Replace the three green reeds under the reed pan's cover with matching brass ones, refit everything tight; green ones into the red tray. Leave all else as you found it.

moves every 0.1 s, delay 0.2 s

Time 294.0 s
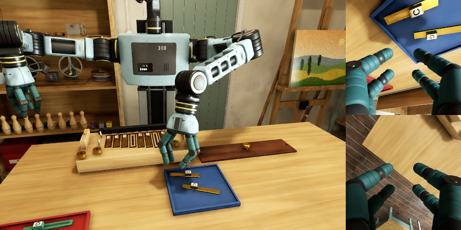C524 R387562402500600500580500440027t519478631i519522631m481522631r481478631e359520473 L505588371485593466592501461028t518522631i519478631m481478631r481522631e565517443

L517505488499492500500
hold
hold
hold
hold
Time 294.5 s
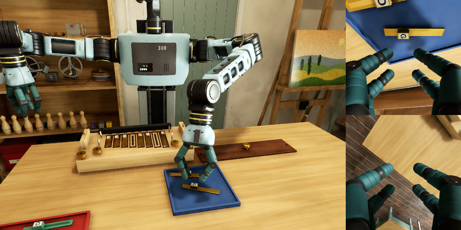C524 R387562402500600500580500440027t519478631i519522631m481522631r481478631e358520473 L515592363491593464597500476028t518522631i519478631m481478631r481522631e565520442

hold
hold
L500499502
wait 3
L500506501
L500514502500499500500
L501523502
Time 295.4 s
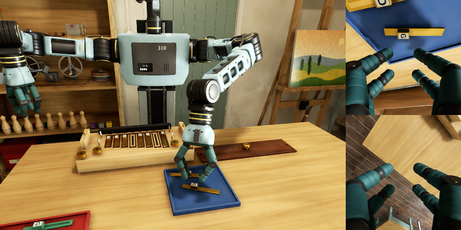C524 R387562402500600500580500440027t519478631i519522631m481522631r481478631e359520473 L515592363491593463597500476028t518522631i519478631m481478631r481522631e565520442

L501527502
L501524502
L500516501
L500509501
L501503501
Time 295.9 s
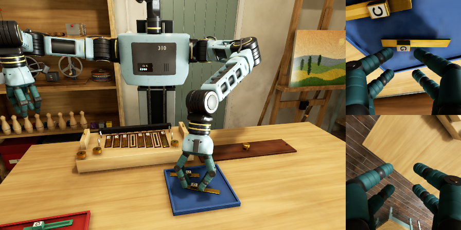C524 R387562402500600500580500440027t519478631i519522631m481522631r481478631e359520473 L515600363491593463597500477028t518522631i519478631m481478631r481522631e564524442

hold
hold
L501502501t500496500i500504500m500505500r500496500
L501503501
Lt500496500m500505500r500496500
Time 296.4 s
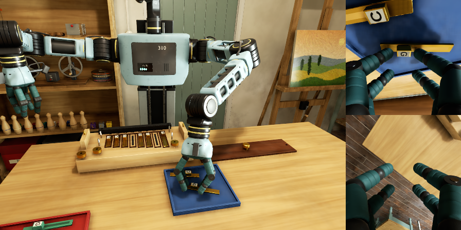C524 R387562402500600500580500440027t519478631i519522631m481522631r481478631e359520473 L515602363491593463597500477028t518522631i519478631m481478631r481522631e564525441

Lt500496500i500504500m500505500r500496500
Lt500496500m500505500r500496500
Lt501496500i500504500m500505500r500496500
Lt501501500m500505500r500496500
Li500504500m500505500r500496500
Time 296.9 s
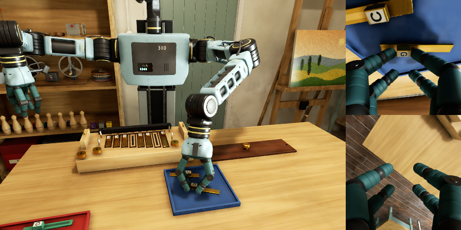C524 R387562403500600500580500440027t519478631i519522631m481522631r481478631e359520472 L515602364491593463597500477019t518517631i519482631m481486631r481516631e563525441

Li500499500m500505500r500496500
Lm500505500r500496500
Lm500505500r500496500
Lt500501501m500504500r500496501
Li500498501r500496500
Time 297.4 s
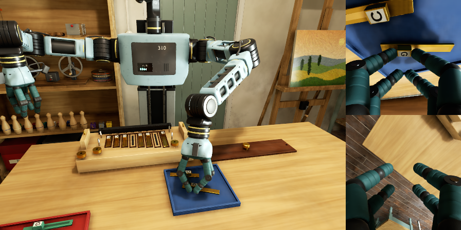C524 R387562402500600500580500440027t519478631i519522631m481522631r481478631e359520472 L514602363491593463597500476018t518518630i519484630m481493631r481510631e563525441

Li500499501r500499500
Lt500496499i500507498m500508496r500492496
Lt500491497i500514495m500516492r500486492
L501502501t500488496i500518493m500519489r500481490
L501499501t501489496
L501495501t501489496i500517493m500519489
L501490501
L501483503500502500500t500491497i500514495m500516492r500485492
L499479506500505500500t500495498i500508497m500510495r500490495
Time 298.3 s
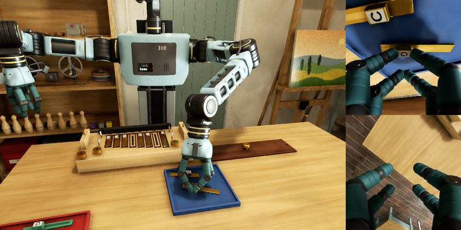C524 R387562402500600500580500440027t519478631i519522631m481522631r481478631e359520472 L515602363491593463597500477015t519516630i519485630m481496631r481507631e563525441

L494472513500511500500t500496499i500506498m500509496r500492497
L489464522500518500500t500495499i500508497m500511495r500490496
L483459534500524500500t500493498i500511496m500513494r500488494e519480512
L477459544500528501500t500491497i500512495m500515492r500486493e520479514
L473466552500531500500t500490496i500514494m500516491r500484492
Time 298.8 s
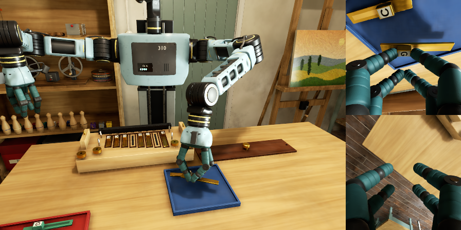C524 R387562402500600500580500440027t519478631i519522631m481522631r481478631e358520473 L513593367488593464594500467016t519517630i519485630m481496631r481507631e567520443

L469477558501532500500t500489496i500516493m500518490r500482491
L466487562501532500500i501517493m500519489r500481490
L465494564501531500500
L465498565501531500500i501517493r500482490
L464499566501532500500
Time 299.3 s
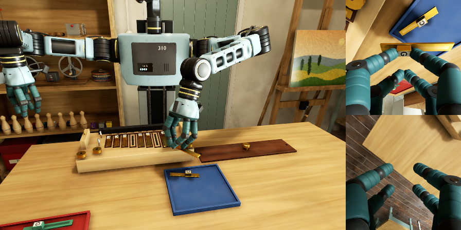C524 R387562402500600500580500440027t519478631i519522631m481522631r481478631e359520473 L501580387475593472573499431015t519516630i519485630m481496631r481507631e574514449

L465502564501531501500e495500497
L467507560501531501500
L473511550501527501500
L481514536501521500500
L489513523500513500500
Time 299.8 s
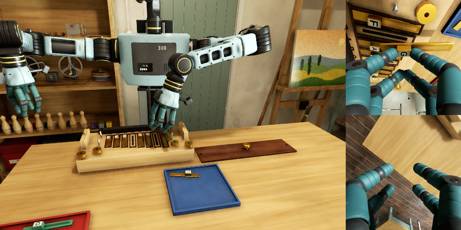C524 R387562402500600500580500440027t519478631i519522631m481522631r481478631e359520472 L486581412465593485537499407015t519516630i519485630m481496631r481507631e575513449

L495508512500507500500
Lt500493498i501512496m500513493r500487494
Lt500496499i501507498m500508496r500492497
Li501507498
Li502507498m500509496r500492496
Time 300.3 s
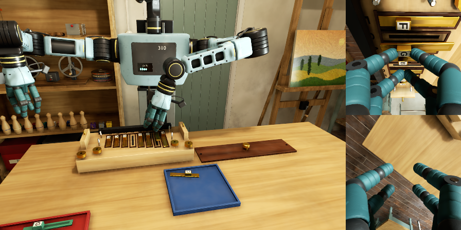C524 R387562402500600500580500440027t519478631i519522631m481522631r481478631e359520472 L480585422463593493518500402015t519516630i519485630m481496631r481507631e572515447

L501500501i502507497
L501505501i502507497
L501509502500501500500i502507497
L501512502i502507498
L501512501i502507498
L501509501i502507498
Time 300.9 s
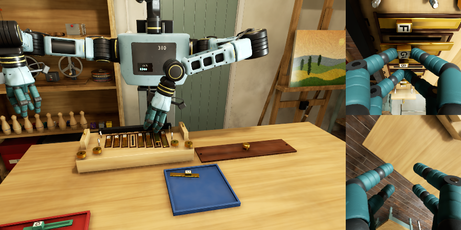C524 R387562402500600500580500440027t519478631i519522631m481522631r481478631e359520473 L480587422463593493518500402016t519517631i519485630m481496631r481507631e572516447

L501507501i502508498
L501505501i502508498
L501504501i502508497
Li502507497
Li502508497
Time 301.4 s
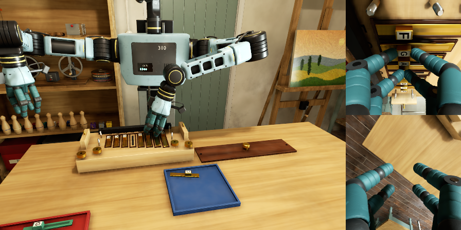C524 R387562402500600500580500440027t519478631i519522631m481522631r481478631e359520473 L480590422463593494517500402016t519517631i519485631m481496631r481507631e572518446

Li502509497r500490496
Lt500494498i502511496m500512494r500488495
Lt500493498i502513495m500514493r500487494
Lt500492497i502515494m500516492r500485493
L500502501t500486495i502523489m500523486r500477487
L500504501t500482492i502529484m500529480r500471481
L499505501t500481492i502529484
L499507501i502529483m500529479r500471480
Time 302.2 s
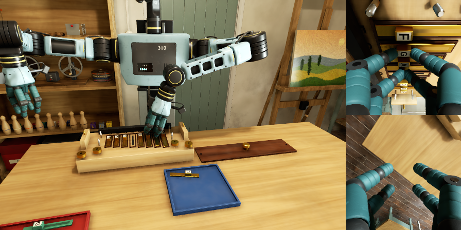C524 R387562402500600500580500440027t519478631i519522631m481522631r481478631e359520472 L480591422463593493517500402015t519516630i519485630m481496631r481507631e572518446

L499509501i502529484
L499511501i502529484
L499512500
L499513500
L499511500
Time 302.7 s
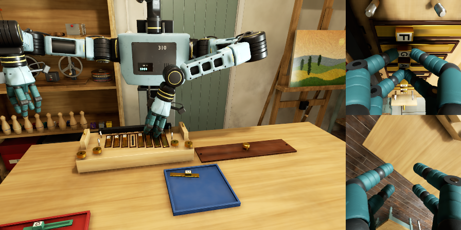C524 R387562403500600500580500440027t519478631i519522631m481522631r481478631e359520472 L480591422464593493517499402014t519516630i519486630m481497631r481506631e571518446

L500507501
L501504501
L501501501
L501499501
L501497501
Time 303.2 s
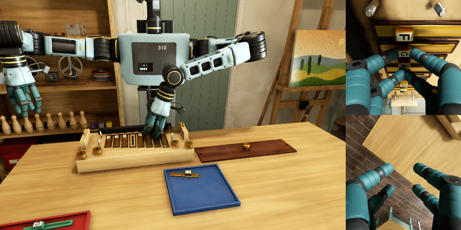C524 R387562402500600500580500440027t519478631i519522631m481522631r481478631e359520472 L480591422464593493517500402014t518516630i519486630m481497631r481506631e571518445

hold
L501497501t500483493i500525487m500526483r500474484
Lt500486494i500522490m500523486r500477487
Lt500484493i500525487m500526483r500475484
Lt500482492i500528485m500528481r500472482
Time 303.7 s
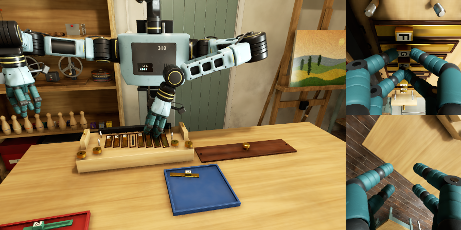C524 R387562402500600500580500440027t519478631i519522631m481522631r481478631e359520473 L480591422463593494517500402014t519516630i519486630m481497631r481506631e571518446

Li500529484m500529480r500471481
Lt500486494i500523489m500523486r500477487
Lt500495498i500508497m500508496r500492496
L501499501t500501500i500499500m500499500r500501500
Lt500503500i500497500m500497500r500503500
L501498501t500505500i500495500m500495500r500505500
L501495501t500508500i500492500m500484500r500513500
L501491501t500506501i500494500
L501483502t500500501i500498500e502489503
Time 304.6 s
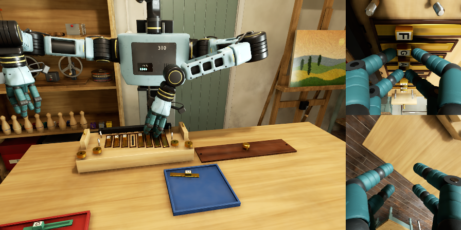C524 R387562402500600500580500440027t519478631i519522631m481522631r481478631e359520473 L480590422463593493517500402023t519520630i519481631m481492631r481511631e572518446

L502478501500499500500
L504479497500496500500
L508485491500490500500r500501500
L516490479500480500500
L524493467500471500500
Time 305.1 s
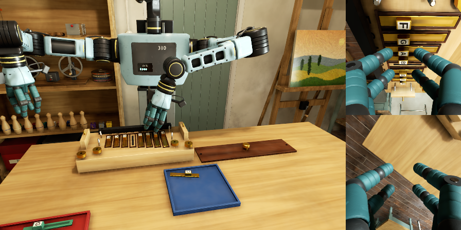C524 R387562402500600500580500440027t519478631i519522631m481522631r481478631e359520473 L481584422463593492520500402028t519522631i519478631m481478631r481521631e572515447

L531495457500464500500
L536497451500460500500
L538499448500457500500
L538501447499456500500
L537506447499456500500e493497496
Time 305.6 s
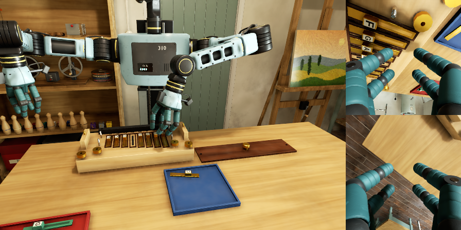C524 R387562402500600500580500440027t519478631i519522631m481522631r481478631e359520472 L492581406470593478560500420028t519522631i519478631m481478631r481522631e576513450

L536512449499456500500
L533519453499458500500
L529524459500461499500
L522524469500469499500
L516519478499477499500
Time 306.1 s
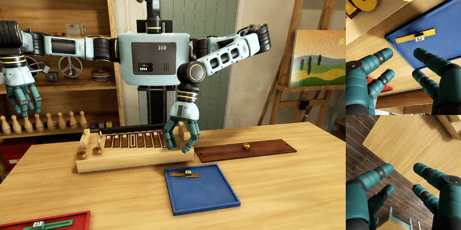C524 R387562402500600500580500440027t519478631i519522631m481522631r481478631e359520473 L507586385488593465595501469028t519522631i519478631m481478631r481522631e574512448

L509512488499487500500
hold
L502501499499498500500
L501500501
hold
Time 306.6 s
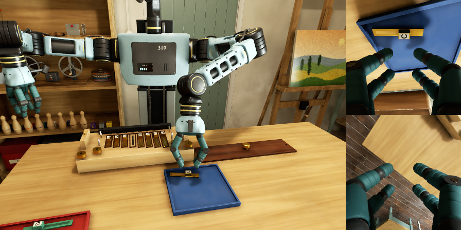C524 R387562402500600500580500440027t519478631i519522631m481522631r481478631e358520473 L512592377497593463600500494028t519522631i519478631m481478631r481522631e569516445

hold
L501506501
L501513501
L501522502
L501527502
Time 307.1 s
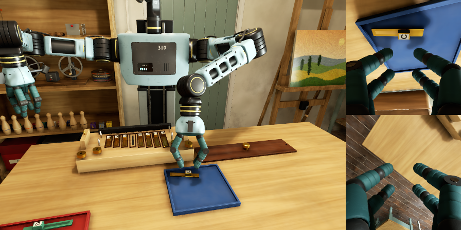C524 R387562402500600500580500440027t519478631i519522631m481522631r481478631e358520473 L512593377498593462600500494028t519522631i519478631m481478631r481522631e569516445

L501524502
L501517501
hold
L501503501
hold
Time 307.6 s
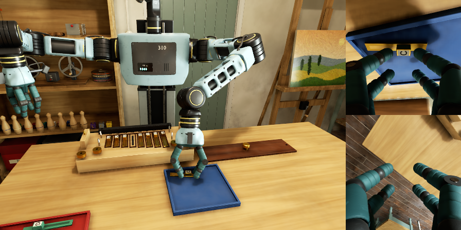C524 R387562402500600500580500440027t519478631i519522631m481522631r481478631e358520473 L512602377498593462600500494028t519522631i519478631m481478631r481522631e568520444

Lt500501500
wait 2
L501502501t500496501i500504501m500505500r500495500
hold
L501503501t500495500i500504500m500505500r500495500
Lt500494500i500505500m500506500r500495500
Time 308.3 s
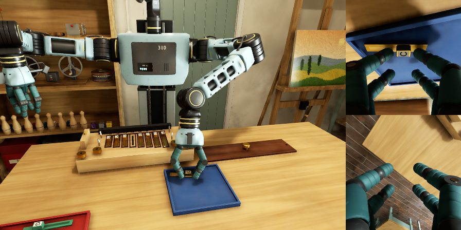C524 R387562402500600500580500440027t519478631i519522631m481522631r481478631e359520473 L512602377498593462600500494026t518521631i519479631m481480631r481520631e568521443

Lt500494500i500506500m500505500r500495500
Lt500494500m500505500r500495500
Lt500500499i500501500m500506500r500495500
Lm500505500r500495500
Lm500506500r500495500
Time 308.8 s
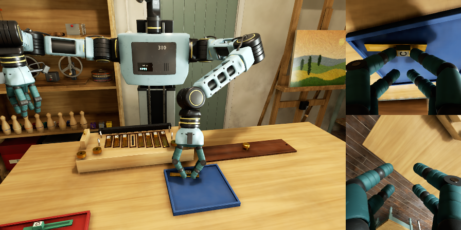C524 R387562403500600500580500440027t519478631i519522631m481522631r481478631e359520472 L512601377498593462600500494017t518516632i519483632m481488631r481513631e568521443

Lm500506500r500495500
Lt501500500m500502500
Lt501495499i500507498m500507497r500493497
Lt501490496i500515494m500513492r500487492
Lt500487495i500520491m500518489r500482489
Li500519492r500483490
hold
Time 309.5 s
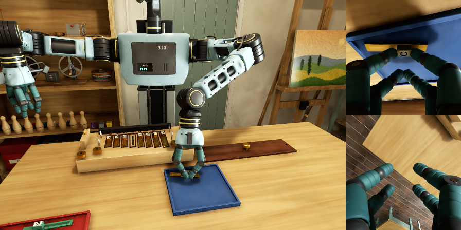C524 R387562402500600500580500440027t519478631i519522631m481522631r481478631e359520472 L512602377498593462600500494015t519516630i519485630m481495631r481506630e568521443

L501501501
L501499501
L501495501
L501489501e499491501
L501485502500503500500t500490497i500516494m500514493r500486493e501490502
L500485503500509500500t500494499i500510497m500508496r500492496
L499483504500520500500t500496499i500508498m500506497r500494497
L498479504500534500500t500494498i500510496m500509496r500491496
